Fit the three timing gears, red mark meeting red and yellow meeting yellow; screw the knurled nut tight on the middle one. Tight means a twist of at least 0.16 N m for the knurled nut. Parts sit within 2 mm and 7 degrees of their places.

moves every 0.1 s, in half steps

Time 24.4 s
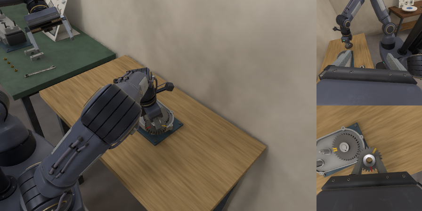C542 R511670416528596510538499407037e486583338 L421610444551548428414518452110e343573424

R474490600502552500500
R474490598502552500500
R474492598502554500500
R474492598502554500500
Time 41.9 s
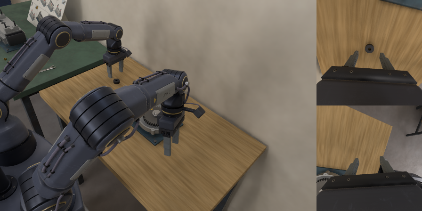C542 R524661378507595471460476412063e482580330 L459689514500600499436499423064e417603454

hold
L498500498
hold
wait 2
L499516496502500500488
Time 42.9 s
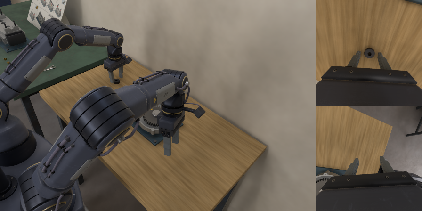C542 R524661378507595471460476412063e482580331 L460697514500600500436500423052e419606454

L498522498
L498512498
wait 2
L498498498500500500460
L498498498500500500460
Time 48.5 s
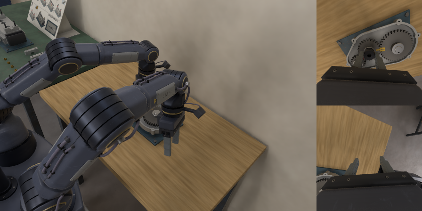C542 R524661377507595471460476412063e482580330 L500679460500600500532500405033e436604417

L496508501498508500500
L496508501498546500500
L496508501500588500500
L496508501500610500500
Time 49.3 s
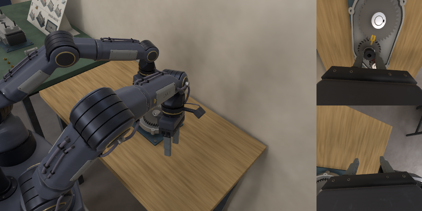C542 R524661377507595471460476412063e482580331 L500679460500600499418500442033e433602425

L496508501500616500500
L496508501500616500500
L496508501500616500500
L496508501500618502500
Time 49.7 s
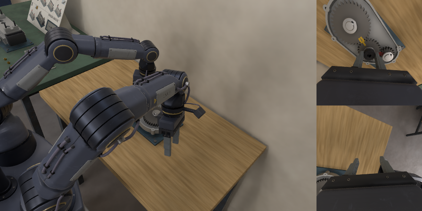C542 R524661377507595471460476412063e482580331 L500679460500600500403500524033e431601429

L494508501500616502500
L494508501500616500500
L496508501500618500500
L496508501500616502500
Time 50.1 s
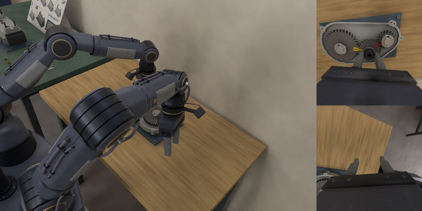C542 R524661377507595471460476412063e482580331 L500679460500600500453500588033e429601434

L496508501500614502500e497506517
L496508501500618500500e497504517
L496508501500618500500
L496508501500618500500
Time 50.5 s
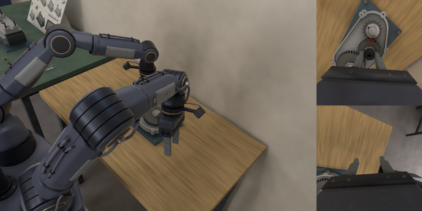C542 R524661377507595471460476412063e482580331 L500679460500600500535500594033e427602438

L496508501500618500500
L496508501500616500500
L496508501500616500500
L496508501500616500500
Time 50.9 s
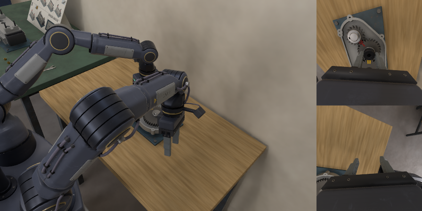C542 R524661377507595471460476412063e482580331 L500679460500600500589500545033e426603442

L496508501500616500500
L496508501500618500500
L496508501500618500500
L496508501500614500500
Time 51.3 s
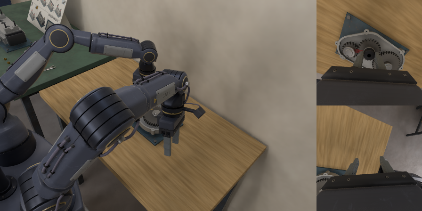C542 R524661377507595471460476412063e482580331 L500679460500600500588500453033e424605447

L496508501500616500500
L496508501500616500500
L496508501500610500500
L496508501500570500500
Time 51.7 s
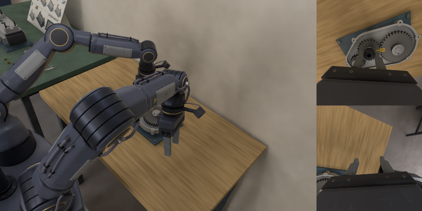C542 R524661377507595471460476412063e482580331 L500679460500600500529500404033e423607451

hold
hold
hold
L496508501500502500514
L496508501500502500510
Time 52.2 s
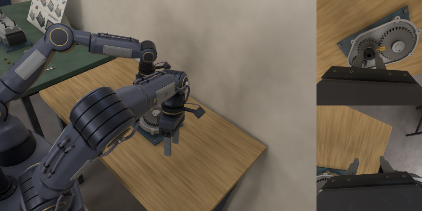C542 R524661377507595471460476412063e482580331 L500679460500600500524500403033e423607451

L496508501500500500500
hold
hold
hold
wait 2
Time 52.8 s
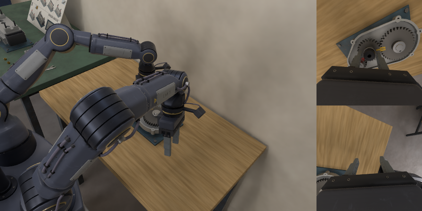C542 R524661377507595471460476412063e482580331 L500680460500600500524500403043e423608451

hold
hold
L498498498500474500500
L498498498500430500500
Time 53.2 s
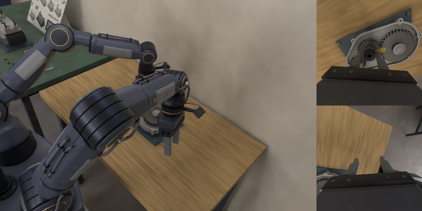C542 R524661377507595471460476412063e482580331 L500681460500600500538500407043e423607451

L498498500500398500500
L498498498500386500500
L498498498500384500500
L498496500502386500500
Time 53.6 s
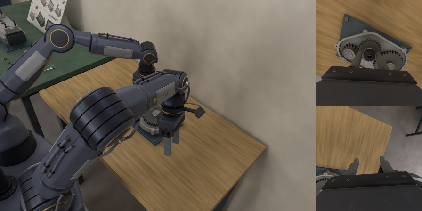C542 R524661377507595471460476412063e482580331 L500680460500600500594500466043e424605448

L498496500502386500500
L496498499500386500500
L496498499500384500500
L498498500500386500500
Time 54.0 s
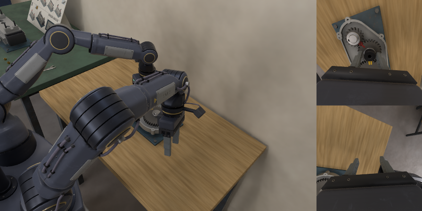C542 R524661377507595471460476412063e482580331 L500680460500600501588500548043e425603443

L498498500500386500500
L498498500500388500500
L498498498502384500500
L498498498502384500500
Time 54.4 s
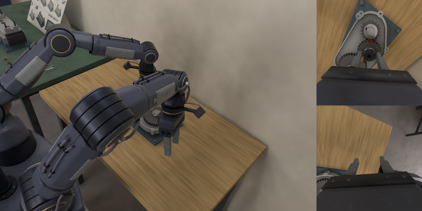C542 R524661377507595471460476412063e482580331 L500680460499600501523499597043e427602439

L496498499500386500500
L496498501500384498500
L496498501500386498500
L498496498500386500500
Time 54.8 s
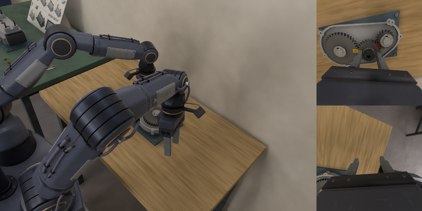C542 R524661377507595471460476412063e482580331 L500680460500600500441499581043e428601434

L498498498500386500500
L498498498500386500500
L496498501500386500500
L498498500500386500500
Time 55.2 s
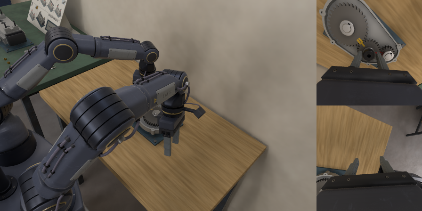C542 R524661377507595471460476412063e482580331 L500680460499600500400499510043e430601430

L498498500500384500500
L498498498500386498500e513506475
L498498498500384498500
L496498499500388500500
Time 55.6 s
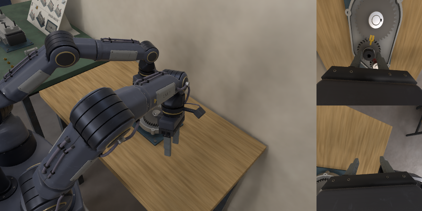C542 R524661377507595471460476412063e482580330 L500680460500600499427499432043e432602425

L496498501500388500500
L498498500500384500500
L498498500500384500500
L498498500500386500500
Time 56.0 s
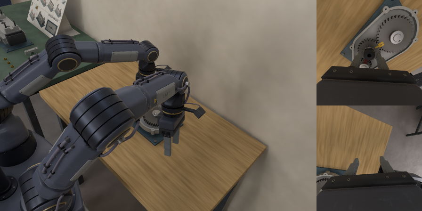C542 R524661377507595471460476412063e482580330 L500679460500600499502499400043e434603420

L498498498500408500500
L496498501500456500500
hold
hold
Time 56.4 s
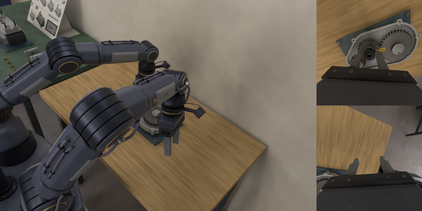C542 R524661377507595471460476412063e482580330 L500679460500600499532499405043e435604418

hold
L498498498502500500460
L498498498500500500460
L498498498500500500460
L496500501
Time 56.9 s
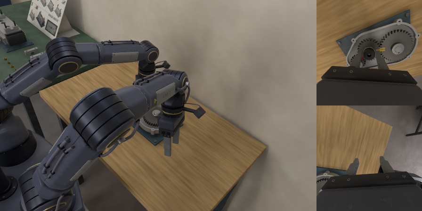C542 R524661377507595471460476412063e482580330 L500679460500600499532499405042e435604418

hold
L496498501500500500490
L496498501500526500490
L496500501500570500490
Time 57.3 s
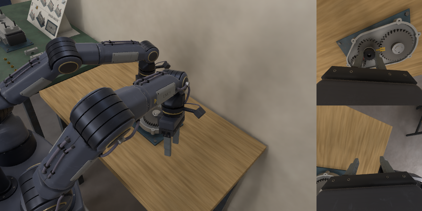C542 R524661377507595471460476412063e482580330 L500679460500600500530500405033e435604419

L496500501500602500500
L496500501500612500500
L496500499500614500500
L496500499500614500500
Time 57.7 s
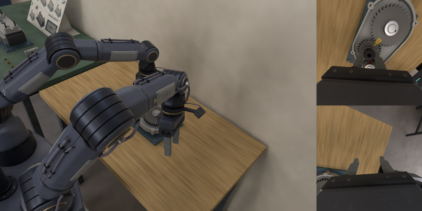C542 R524661377507595471460476412063e482580330 L500679460500600500459500409033e433602423

L496500499500616500500
L496500499500614500500
L496500499498614500500e496500517
L496500499498616500500
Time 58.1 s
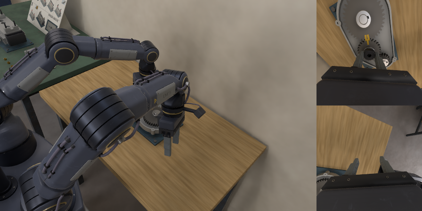C542 R524661377507595471460476412063e482580330 L500679460500600500402500481033e431601427

L496500499500614500500
L496500499500616500500
L494500499500618500500
L494500499500618502500
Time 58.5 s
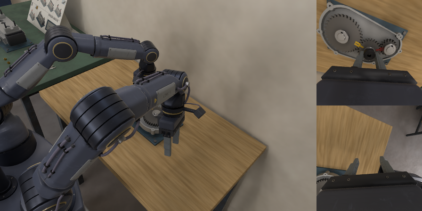C542 R524661377507595471460476412063e482580331 L500679460500600500421500561033e429601432

L494500499500614502500
L494500499498614502500
L494500499500616502500
L494500499500616502500
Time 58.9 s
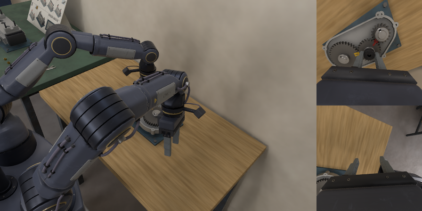C542 R524661377507595471460476412063e482580330 L501680460500600501493499600033e428601437

L494500499500616502500
L494500501500614500500
L494500501500616500500
L494500501500614500500
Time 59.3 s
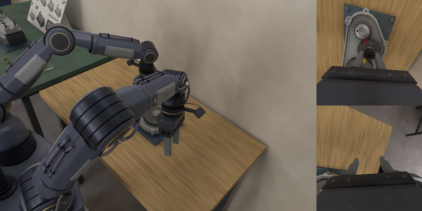C542 R524661377507595471460476412063e482580330 L500680460500600500570499571033e426602441

L494500501500616500500
L494500501500614500500
L494500501500612500500
L494500501502614500500
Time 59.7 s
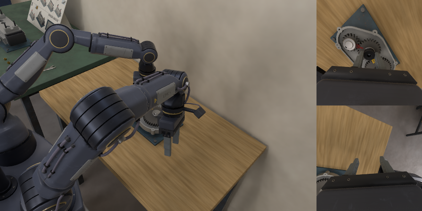C542 R524661377507595471460476412063e482580331 L500680460501600500600499494033e424604446

L496500501502614500500
L496500501500618500500
L496498501500616500500
L496498501500616500500
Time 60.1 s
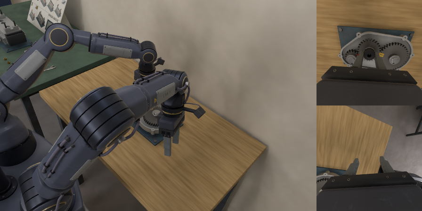C542 R524661377507595471460476412063e482580331 L500680460501600500561499421033e423606450

L496498501500588500500
L496498501500544500500
hold
hold
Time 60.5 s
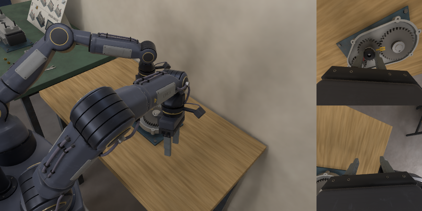C542 R524661377507595471460476412063e482580331 L500680460501600500525499403033e423607452

L496498501500500500514
L496498501500500500510
hold
hold
hold
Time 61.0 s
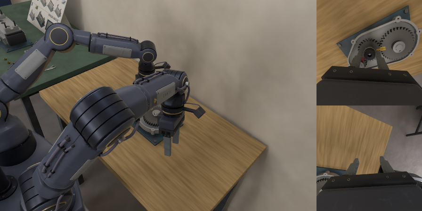C542 R524661377507595471460476412063e482580331 L500680460501600500525499403043e422607452

hold
L498500498500492500500
L498500498500452500500
L498498498500410500500
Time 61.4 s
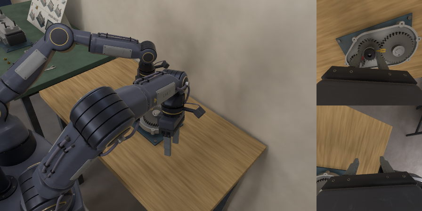C542 R524661377507595471460476412063e482580331 L500680460500600500546499411043e423607451

L498498498500390500500
L498498498500384500500
L498498500500384500500
L498498500500384500500
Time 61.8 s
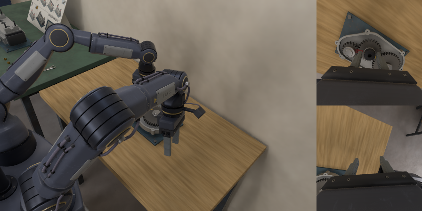C542 R524661377507595471460476412063e482580331 L500680460500600500597500476043e424605447

L498498500500384500500
L498498498500386500500
L498498498500386500500
L496498499500386500500
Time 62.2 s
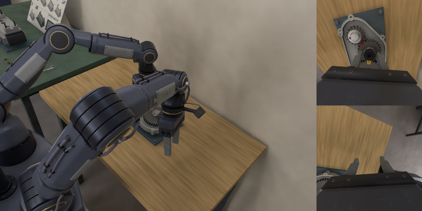C542 R524661377507595471460476412063e482580331 L500680460500600500582500557043e425603443

L496498501500384500500
L498498500500386500500
L498500500500386500500
L498498498500386500500e515500472
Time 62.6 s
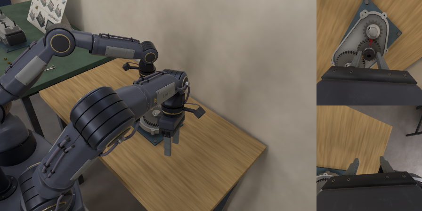C542 R524661377507595471460476412063e482580331 L500680460500600500512500599043e427602439

L496498499500386500500
L498498498500386500500
L496498501500386500500
L496498501500384500500
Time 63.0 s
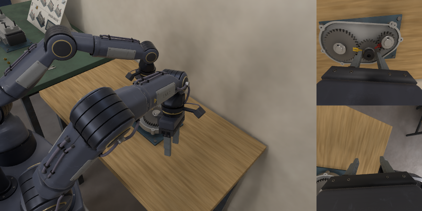C542 R524661377507595471460476412063e482580331 L500680460499600500433499574043e429601433

L498498498500384500500
L498500498500386500500
L498500498500388500500
L496498501500384500500
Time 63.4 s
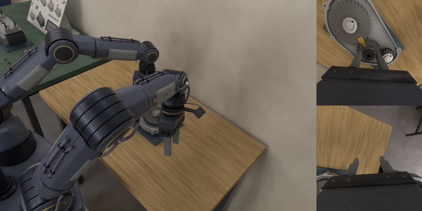C542 R524661377507595471460476412063e482580331 L500680460499600500400499499043e431601429

L498498500500386500500
L498498498500386500500
L498500498500384500500
L498498500500386500500
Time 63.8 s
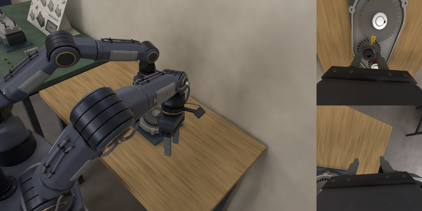C542 R524661377507595471460476412063e482580331 L500680460499600499427499431043e433602425

L496498501502386500500
L496498501502388500500
L498500498500386500500
L498500500500392498500
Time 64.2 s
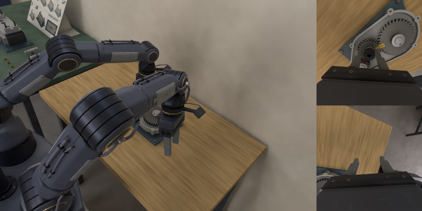C542 R524661377507595471460476412063e482580331 L500680460500600499513499401043e435603420

L498498500500430498500
hold
hold
L498498498500500500500
hold
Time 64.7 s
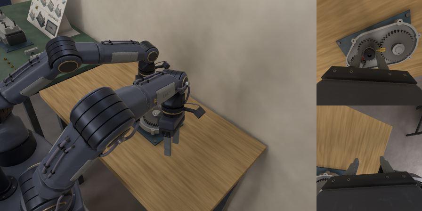C542 R524661377507595471460476412063e482580331 L500680460501600499533499405043e435603419

hold
L496498501500502500460
L496498501500500500460
L496498501500500500460
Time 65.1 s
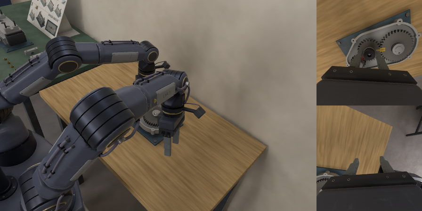C542 R524661377507595471460476412063e482580331 L500680460500600499532499405043e435603419

hold
hold
L498500498
hold
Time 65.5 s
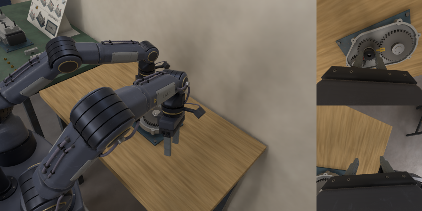C542 R524661377507595471460476412063e482580331 L500680460500600499532499405033e435603419

L498500500502500500466
L498500500502508500500e505504495
L496500501500546500500e501502504
L496500501500588500500
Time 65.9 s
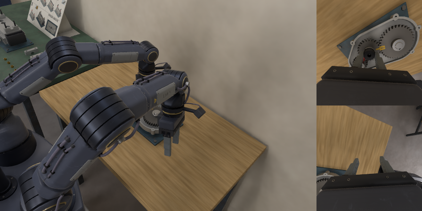C542 R524661377507595471460476412063e482580331 L500680460500600499510499401033e435603419

L496500501500608500500
L498500500500616500500
L498500498500618500500
L498500498500616500500
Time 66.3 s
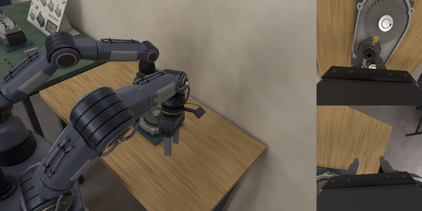C542 R524661377507595471460476412063e482580331 L500680460500600500433500426033e433602423

L496500499500612500500
L496500499500616500500
L496500499498614500500
L495500497498614500500
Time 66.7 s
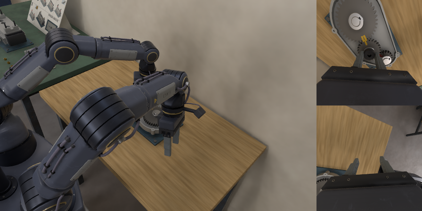C542 R524661377507595471460476412063e482580331 L500680460500600500400500502033e431601428

L495500497498616500500
L495500497498616500500
L493500497500614500500
L494500499500614500500
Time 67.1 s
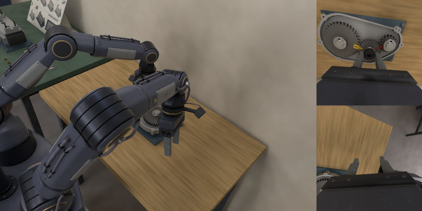C542 R524661377507595471460476412063e482580330 L500680460500600501435500576033e429601433

L494500499498614502500
L494500499498614502500
L494500499500616502500
L494500499500616500500
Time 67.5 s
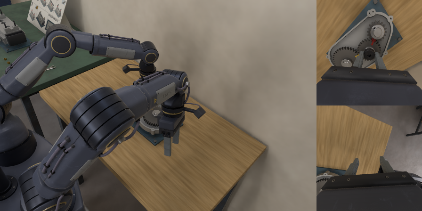C542 R524661377507595471460476412063e482580330 L501680460500600501514499599033e427602438

L494500499500614500500
L494500501500616502500
L494500501500616502500
L494500501500614500500e495506515
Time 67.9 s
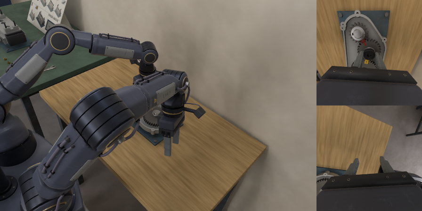C542 R524661377507595471460476412063e482580330 L500680460500600500584500555033e426603442

L494500501500616500500
L494500501500616500500
L494500501500614500500
L494500501500614500500
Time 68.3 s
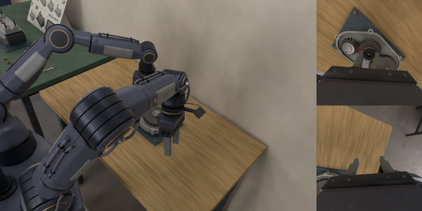C542 R524661377507595471460476412063e482580330 L500680460501600500596499473033e424604446

L496500501500614500500
L496500501500614500500
L496500501500616500500
L496500501500606500500
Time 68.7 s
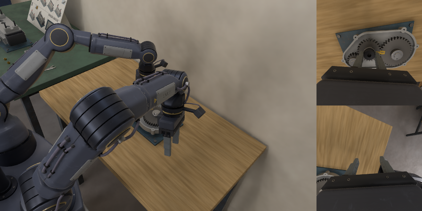C542 R524661377507595471460476412063e482580331 L500680460500600500544500410033e423607450

L496500501500566500500
L496500501500526500500
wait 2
L498500500500500500514
L498500500500500500510
